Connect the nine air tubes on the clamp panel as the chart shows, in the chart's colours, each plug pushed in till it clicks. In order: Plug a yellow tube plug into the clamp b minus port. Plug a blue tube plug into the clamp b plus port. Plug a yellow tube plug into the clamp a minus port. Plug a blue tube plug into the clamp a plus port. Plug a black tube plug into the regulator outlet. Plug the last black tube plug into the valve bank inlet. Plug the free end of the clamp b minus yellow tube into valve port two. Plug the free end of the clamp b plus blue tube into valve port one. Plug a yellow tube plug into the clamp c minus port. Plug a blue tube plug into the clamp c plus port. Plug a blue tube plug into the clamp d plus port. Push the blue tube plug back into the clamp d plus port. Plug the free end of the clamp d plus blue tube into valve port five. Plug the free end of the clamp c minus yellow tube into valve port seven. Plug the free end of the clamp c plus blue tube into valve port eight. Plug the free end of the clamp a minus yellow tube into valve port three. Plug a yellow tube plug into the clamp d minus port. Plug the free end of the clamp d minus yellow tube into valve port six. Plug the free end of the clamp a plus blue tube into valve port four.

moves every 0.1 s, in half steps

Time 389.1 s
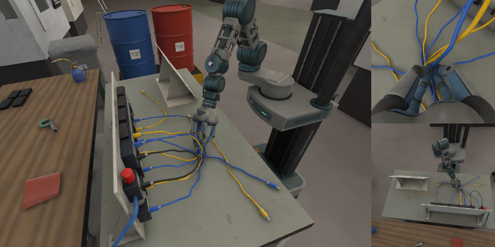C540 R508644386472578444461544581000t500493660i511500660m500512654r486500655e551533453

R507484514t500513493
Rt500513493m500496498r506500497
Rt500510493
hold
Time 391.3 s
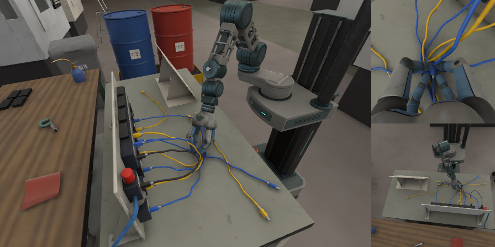C540 R507649383474578443459544580028t500476657i524500658m500524657r477500658e547537449

R498504498
hold
hold
hold
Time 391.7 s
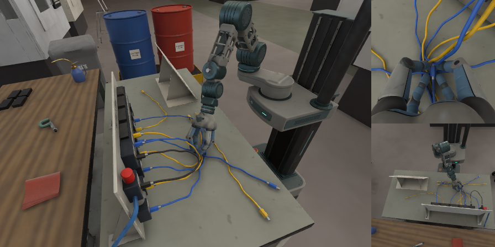C540 R506650382473578443459544580028t500476657i524500658m500524657r477500658e547538449

hold
R500502500t500505500i495500500m500495500r505500500
R500504500
R500504500t500505500i494500500m500495500r503500500
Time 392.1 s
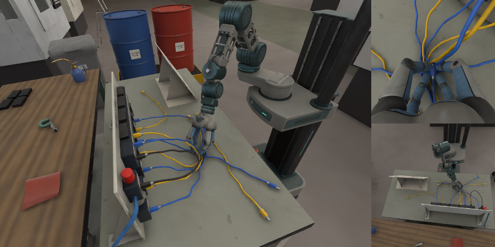C540 R506650382473578443459544580023t500480658i521500658m500522658r479500658e547538449

R500504500t500505500i494500500m500501500r500500499
R500504500t500505500i494500499m500501499
R500504500t500506499i493500499
Rt500507499i493500499r499500500
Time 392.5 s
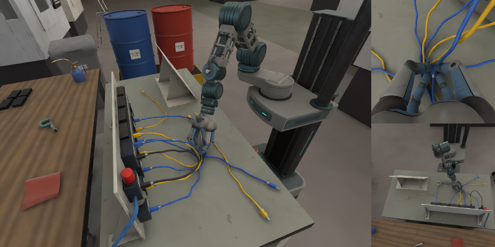C540 R506651382473578443459545580020t500483658i517500659m500522657r479500657e546538448

Rt500507499i497500499
Rt500505497i493500496m500495498r505500498
Rt500508496i487500494m500490497r510500497
Rt500508495i486500493m500489496r511500496
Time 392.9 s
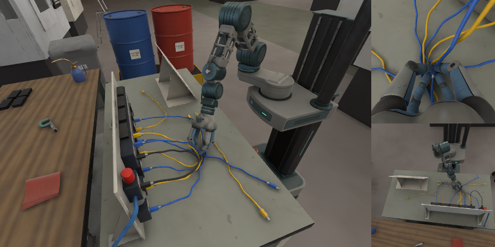C540 R506651382473578443459545580015t500485658i516500658m500519656r482500656e546538448

Rt500509495i486500493m500490496r510500496
Rt500510495i486500493m500490495r510500495
Ri485500493m500489495r511500495
R500498500t500510495i484500492m500488494r512500494
